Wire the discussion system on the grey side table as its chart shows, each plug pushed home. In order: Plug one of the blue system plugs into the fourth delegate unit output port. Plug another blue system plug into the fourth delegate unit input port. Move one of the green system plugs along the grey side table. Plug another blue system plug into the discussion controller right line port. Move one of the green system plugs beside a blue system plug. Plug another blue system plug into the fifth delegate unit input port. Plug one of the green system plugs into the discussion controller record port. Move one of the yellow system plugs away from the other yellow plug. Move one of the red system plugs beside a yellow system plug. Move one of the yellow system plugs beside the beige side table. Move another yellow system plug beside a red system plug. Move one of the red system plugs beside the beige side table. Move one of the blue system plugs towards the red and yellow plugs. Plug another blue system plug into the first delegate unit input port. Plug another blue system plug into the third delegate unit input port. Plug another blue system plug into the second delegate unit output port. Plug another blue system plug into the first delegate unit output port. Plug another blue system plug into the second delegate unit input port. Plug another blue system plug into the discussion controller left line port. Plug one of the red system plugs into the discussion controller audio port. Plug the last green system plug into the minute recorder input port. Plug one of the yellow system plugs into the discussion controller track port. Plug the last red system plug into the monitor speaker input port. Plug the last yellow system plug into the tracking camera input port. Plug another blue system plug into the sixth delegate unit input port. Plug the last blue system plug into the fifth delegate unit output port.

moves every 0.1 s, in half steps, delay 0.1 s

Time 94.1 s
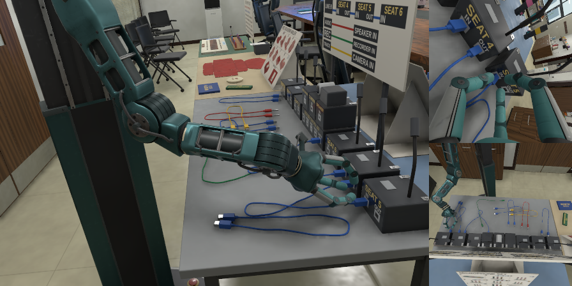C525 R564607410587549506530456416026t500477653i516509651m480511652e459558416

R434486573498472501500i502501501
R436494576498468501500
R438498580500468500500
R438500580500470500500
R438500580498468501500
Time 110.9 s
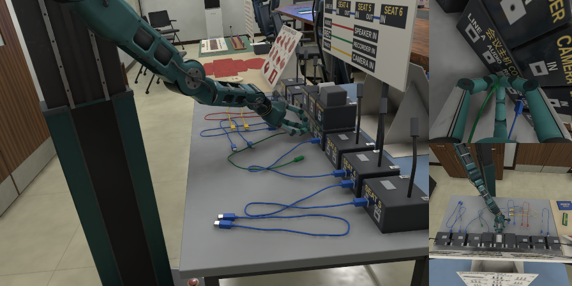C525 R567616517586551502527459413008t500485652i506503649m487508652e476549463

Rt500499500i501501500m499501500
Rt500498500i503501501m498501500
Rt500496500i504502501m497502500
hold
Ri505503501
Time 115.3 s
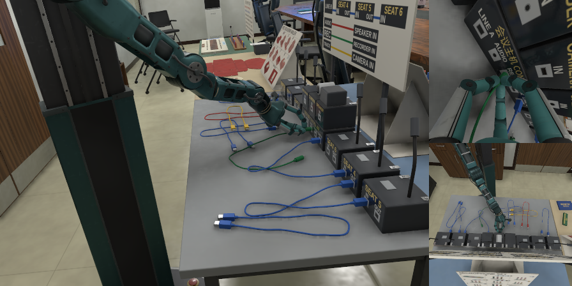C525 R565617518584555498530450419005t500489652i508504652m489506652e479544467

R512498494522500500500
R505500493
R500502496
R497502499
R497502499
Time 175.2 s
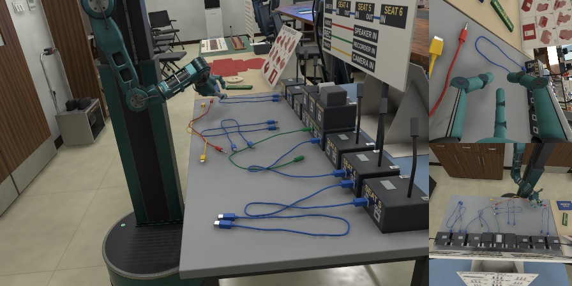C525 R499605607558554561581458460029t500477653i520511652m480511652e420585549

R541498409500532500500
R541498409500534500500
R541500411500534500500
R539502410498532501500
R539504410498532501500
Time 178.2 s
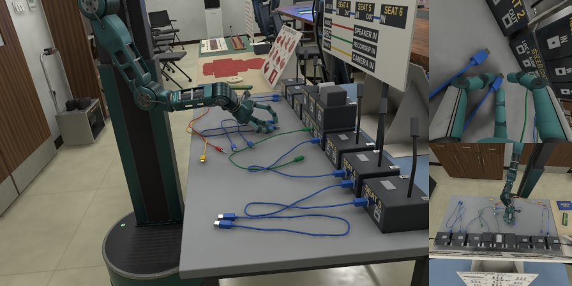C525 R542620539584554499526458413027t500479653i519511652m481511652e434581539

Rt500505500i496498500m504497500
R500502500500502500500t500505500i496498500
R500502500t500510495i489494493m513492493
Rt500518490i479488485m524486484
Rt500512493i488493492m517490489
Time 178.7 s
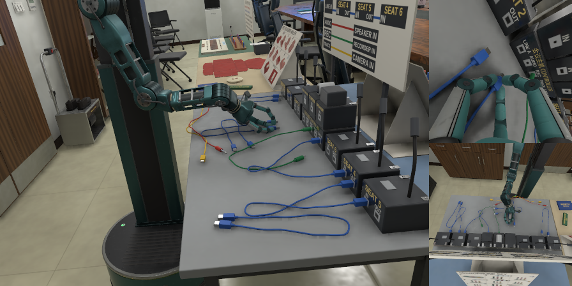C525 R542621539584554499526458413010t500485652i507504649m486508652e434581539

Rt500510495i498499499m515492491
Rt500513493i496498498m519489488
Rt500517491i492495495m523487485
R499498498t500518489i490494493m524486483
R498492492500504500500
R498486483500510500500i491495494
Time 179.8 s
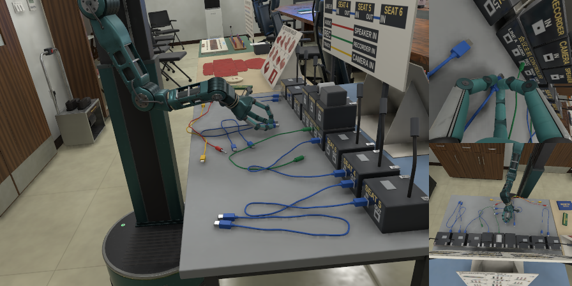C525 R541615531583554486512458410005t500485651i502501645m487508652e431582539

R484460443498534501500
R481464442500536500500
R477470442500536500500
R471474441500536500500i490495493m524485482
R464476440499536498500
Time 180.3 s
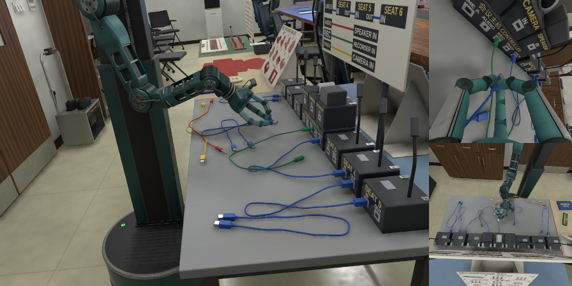C525 R536605515574555461484458411005t500485651i502501645m487508652e429583539

R460476440499536498500
R455480440500536500500i490495494m524485483
R450484438498536501500i490495494m524485483
R445490438498536501500t499519489i489495492m526484481
R440502437500536500500t499518490i490496493m524484482
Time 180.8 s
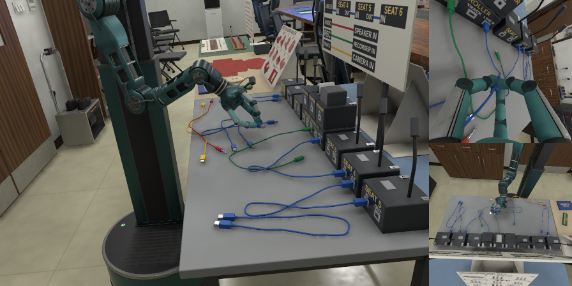C525 R524599497557554438455458421005t500485651i501501645m487508652e425584539

R436514434500536500500t499518490i490496493m524484482
R434524435498534501500t499518490i490496493m524484482
R434532438498532501500t499519489i489495492m525483481
R437538440500528500500t499518490i490496493m524484482
R439542444500522500500t499518490i490496493m524484482
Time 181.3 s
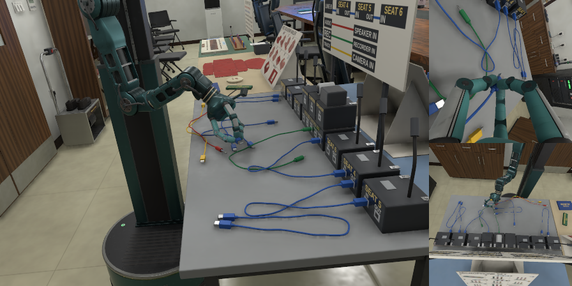C525 R506603479534555423432458440005t500485651i501501645m487508652e418585540

R448542453500518500500t499518490i490496493m524484482
R457540461500514500500t499518490i490496493m524484482
R470540473498508501500t499518490i490496493m524484482
R480540483498504501500t499518490i490496493m524484482
R489532492t499518490i490496493m524484482
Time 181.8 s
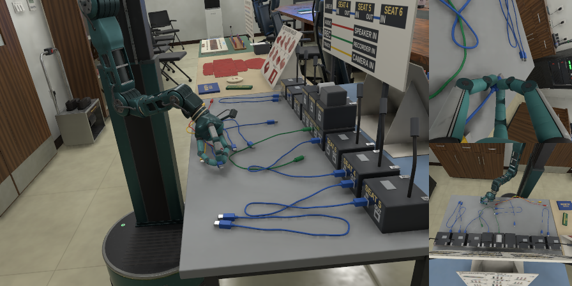C525 R492615466521555419424458451005t500485651i501501645m487508652e412586541

R497522499t499518490i490496493m524483482
R501514502t499518490i490496493m524483482
Rt499518490i490496493m524483482
Rt499518490i490496493m523483482
R500500500t499518490i490496493m523483482
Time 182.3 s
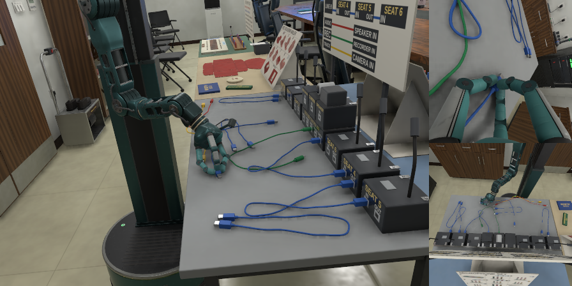C525 R491620465521554419423457452005t500485651i501501645m487508652e411586542

Rt499518490i490496493m524483482
Rt499518490i490496493m524483482
Rt499514493i492497495m518487488
Rt500505498i497499499m507495497
Rt500499500i501500500m499500500
Rt500499500i501501500
Rt500499499i502501500m499501499
Rt500498499i503502500m499501499
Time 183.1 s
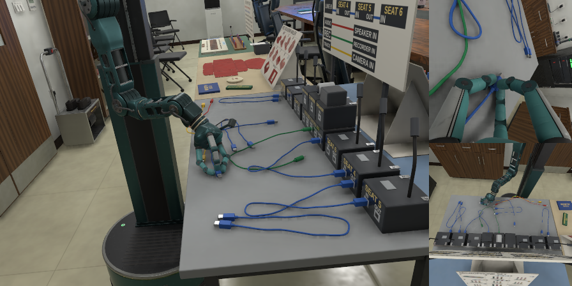C525 R491620465521554419423457452008t500483652i502501645m485509652e411586542

Rt500495500i508505502m496502500
Rt500494500i512507504m495503500
Rt500496501i512507506m497502501
Rt500499501i510505505
hold
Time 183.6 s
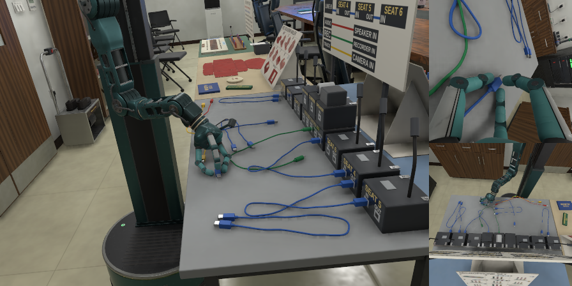C525 R491620465521554419423457452024t500477652i513508649m480511652e411586542

Ri504502501
hold
hold
R500482500
R502464504t500499501
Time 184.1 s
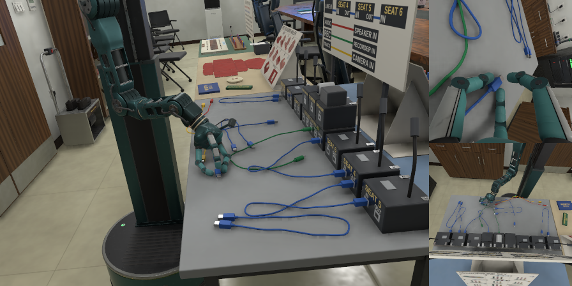C525 R491620466521555419423457452029t500477652i520511652m480511653e411586542

R508456525500502500500t500499500
R515458551502504499500
R520464573502506499500
R523470587499506498500
R525480595499506498500
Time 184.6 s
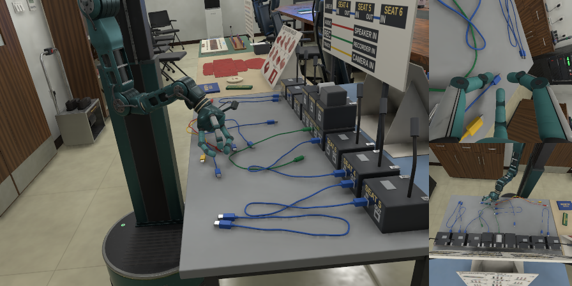C525 R494609478518555418422458454030t500476653i520511652m480511653e411586543

R524490598500506500500
R525500600500506500500
R524510598500506500500
R522518590500506500500
R518520578502504499500
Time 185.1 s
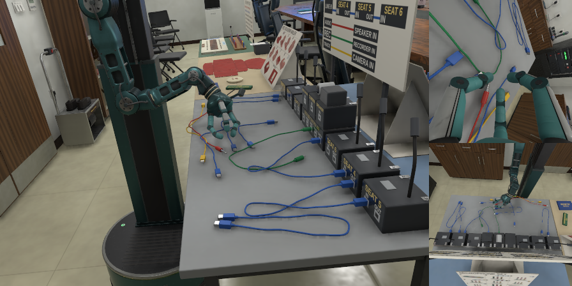C525 R501608505514554417419458459030t500476653i520511652m480511653e414586545

R513520563503502501500
R509516547501502502500
R506508524500502500500
R502504508
hold
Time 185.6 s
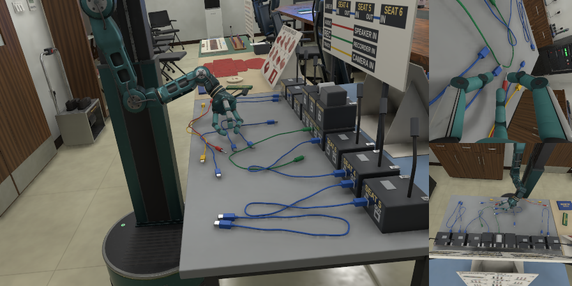C525 R503612518512554417418458461030t500476653i520511652m480511653e418585548

hold
R501500484
R504502469
R506508463500502500500
R505512461
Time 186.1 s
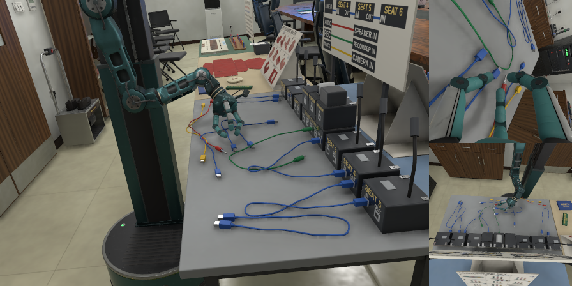C525 R504613514512554417418458461030t500476653i520511652m480511653e418585547

R505516466500502500500
R504520473
R501522481
R501522488
R502516495
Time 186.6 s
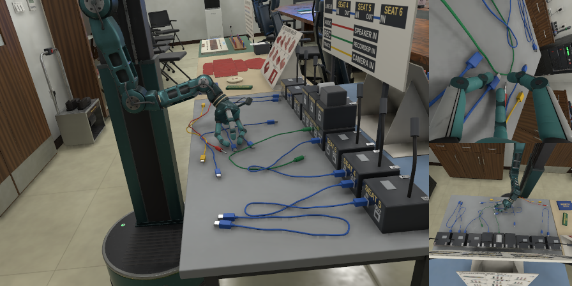C525 R505618507510554417417458462030t500476653i520511652m480511653e419585546

R501512497t500503500i498499500m503498500
R500508500t500509500i493496500m505497500
R498506501t500510500i492495500
R500504500t500506500i496498500m505497500
R500502500t500501500i498499500m501499500
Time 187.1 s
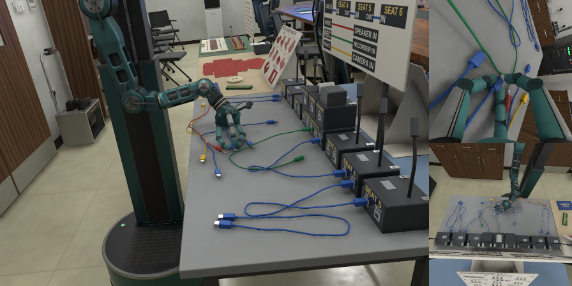C525 R505621506510554417417458462017t500484653i514508652m484509653e418585546

Rt500511494i488493493m514492492
Rt500521488i477487484m525486483
Rt500522487i477487483m527485481
Rt500515492i495497496m519489488
Ri496498498
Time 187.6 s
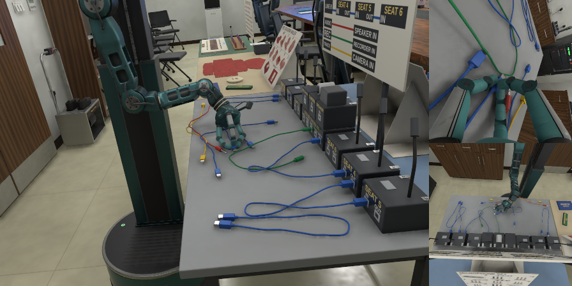C525 R505621506510554417417458462005t500486652i502501645m486508652e418585546

Rt500516491i495497497m520488487
R502500499m521488487
R509492500502496499500
R519484501502490499500
R528476506500486500500
R535470507500482500500
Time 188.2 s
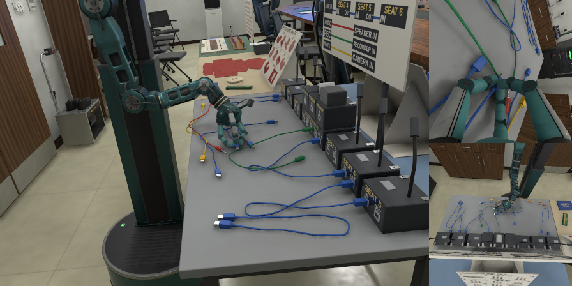C525 R508619506515555418419459458005t500486652i502501645m486508652e419585546

R543466509500476500500
R547464512500472500500m520487487
R554460517500468500500m520487487
R559460523500466500500m520487487
R560462529500466500500m520487487
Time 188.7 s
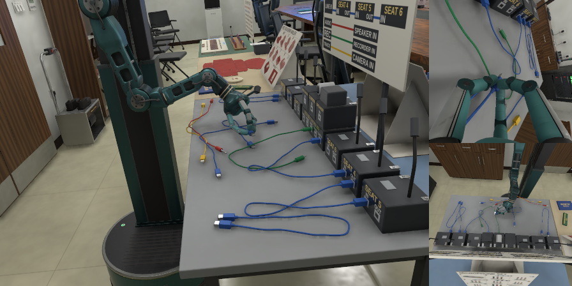C525 R522609510535555424433458439005t500486652i502501645m486508652e424584545

R561464534500464500500m520486487
R559466539500464500500t500518490m521486485
R556468543500464500500t500517491i496497498m520486487
R553474549501464502500m520486487
R548478554501464502500t499518490i494497496m521485485
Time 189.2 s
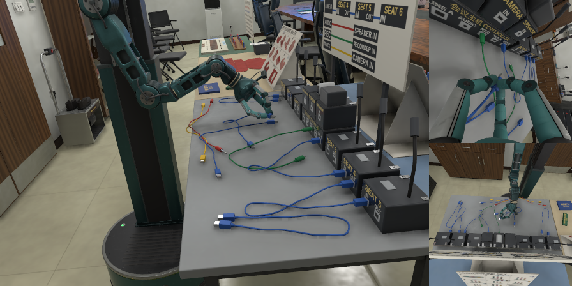C525 R539599522558555440457458420005t500486652i502501646m486508652e434582544

R542482559500464500500t499516491i496498498m519486487
R538486564502464499500m519486487
R533488571502464499500m519486487
R527488578500464500500t499516491m519486487
R520492586500464500500t499516491m519485487
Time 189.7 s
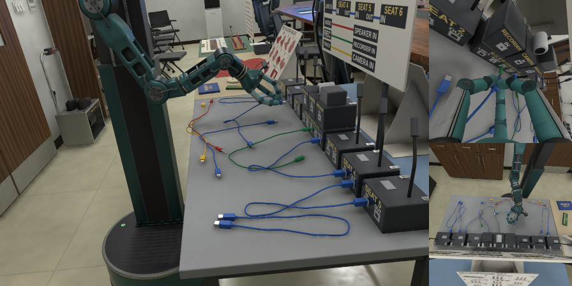C525 R550595540575555463486458410005t500486652i502501646m486508652e441579545

R517494593500464500500t499516491m519485487
R508504597500466500500t499516491m519485487
R503512600502470499500t499516491i497498498m519485487
R500520599503472501500t499516491m519485487
R499526598501474502500t499516491m518485487
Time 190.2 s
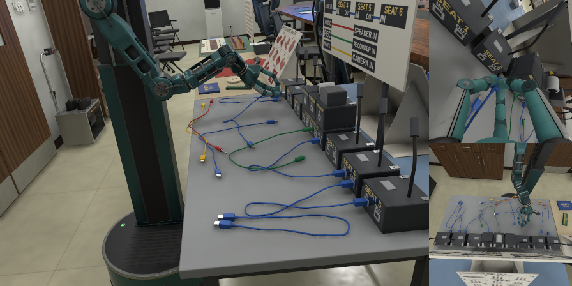C525 R553596567583555488514458410005t500486652i502501646m486508652e445577550

R503532596500480500500t499518490i495497497m520484485
R506536594499486498500t499518490m520484485
R510540588500490496500t499518490m520484485
R512544579502492495500t499520489i493496496m522482483
R515544567501494493500t499522487i491494493m525481480
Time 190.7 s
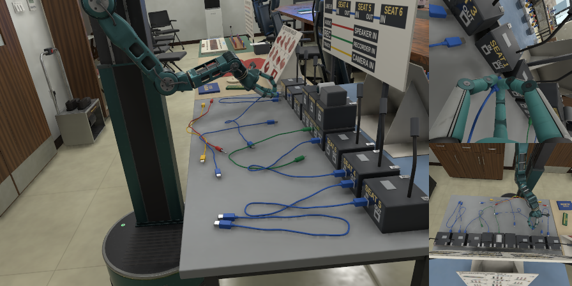C525 R554606593585553500527457414005t500486652i502501646m486508652e447575558

R514540553500496491500t499523486i490494492m526480479
R512536541501496493500t499523486i490494493m526480479
R511528530502498495500t499523486m526480479
R507514517t499523486m526480479
Rt499521488i493496495m523481482
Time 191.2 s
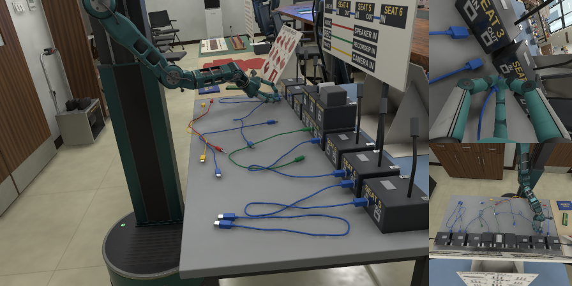C525 R558616606588548503527456414005t500486652i501501646m486508652e452571564

Rt499516491i498499499m518484486
Rt499517491m518484486
Rt499517491m518483486
R502500499t499517491m519483486
R513502500498498496500t499517491m519483486
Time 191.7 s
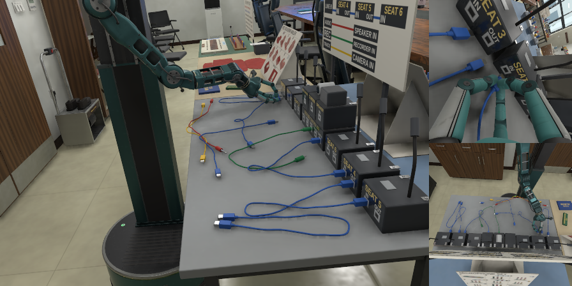C525 R558616606588548503527456414005t500486652i502501646m486508652e452570564

R524502499t499517490m519483486
R522500500501500497500t499517490m519483486
R513500500t499517490i498499499m519483486
R509500500t499517490m519483485
R507498501t499518490m519482485
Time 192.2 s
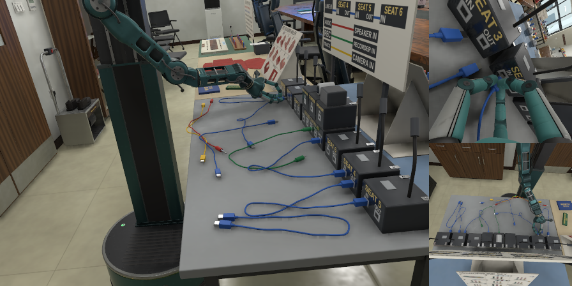C525 R563616606589546503526455415005t500486652i502501646m486508652e456567565

R507498501t499518490m520482485
R507500501t499518490i497498499m520482485
R509500500t499518490m520482485
R511498499t499518490i498498499m520482485
R513498500t499521488i495497497m523480482
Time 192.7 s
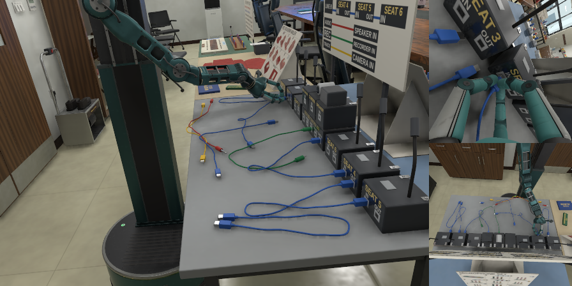C525 R565616606589546504527455415005t500486652i502501646m486508652e458565566

R518500500t499523486i492495494m525479479
R518500500t499525485i490494493m527478477
R520498499t499524485m527478477
R522498500499500503500t499525484i489494493m528478476
R522498500498500505500t499525484m528478476
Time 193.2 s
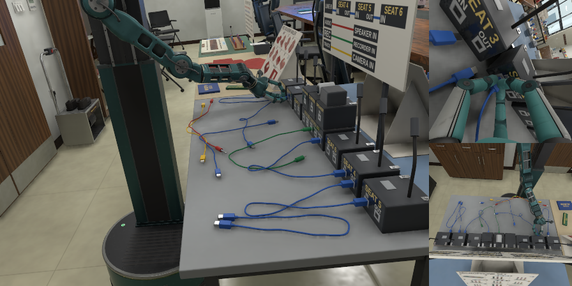C525 R566616606588546504527455415005t500486652i502501646m486508651e462562567

R516500501501500497500t499525484i489493492m528477475
R513502500502500486500i483490486m531482477
R516502501500500491500i483490485m531482476
R516500501499500503500
R509500500
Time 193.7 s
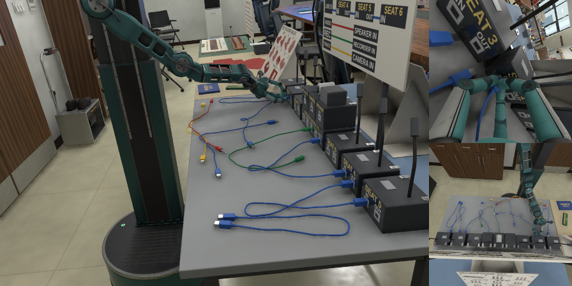C525 R567616606589545504526454415004t500486651i502501645m486508651e463561567

R500500500
R499500498t500526484i482490484m532482475
hold
hold
R500500500t500520489i486492489m525486483
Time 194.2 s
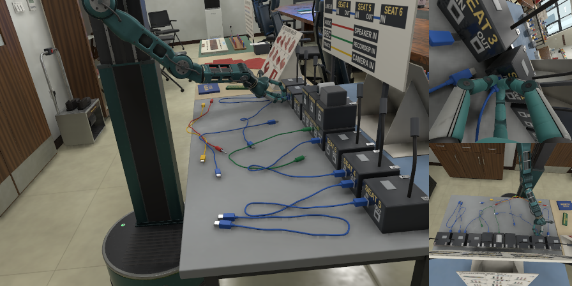C525 R567616606589546504527455415004t500486652i501501645m486508651e461563567

Rt500507497i495497497m509495496
Rt500499500i501500500m499500500
Ri501501500
Rt500499499i502501500m499501499
Rt500499499i503502500m499501499
Rt500498500
Rt500499500m499501500
Rt500499500
hold
Ri502501501m501499500
Ri507504504m500500501
Rt500499501i510506506
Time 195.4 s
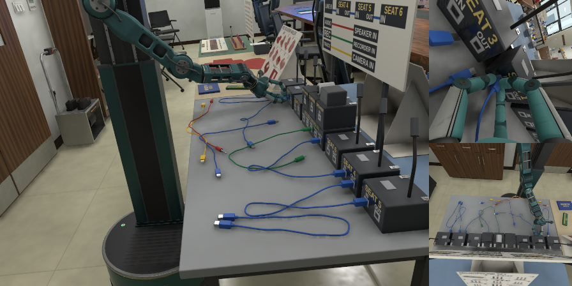C525 R567616606589546504527455415013t500482652i505503645m483510651e461563567

R497498499t500496501i511506505m497502501
R488486499i508505503
R478472500t500497500i507504502
R471458504
R465446511501504502500t500499500
